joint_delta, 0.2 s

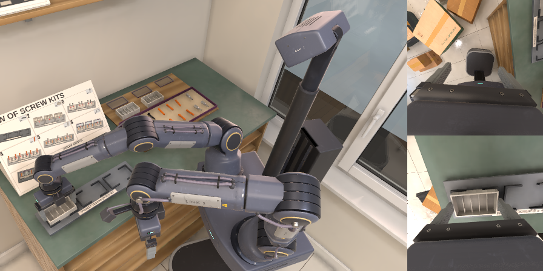R joints -14 73 -39 47 18 66 58, 659 -200 44, 0 0 -100, -91 -42 0, 100. L joints -25 19 0 90 -18 81 29, 429 119 319, 0 0 -100, 0 -100 0, 110. Torso joints 584. Base. Camera 535 535 1135, -33 -62 -71, -93 34 13

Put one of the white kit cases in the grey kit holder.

R500502500497499503502510 B500500500
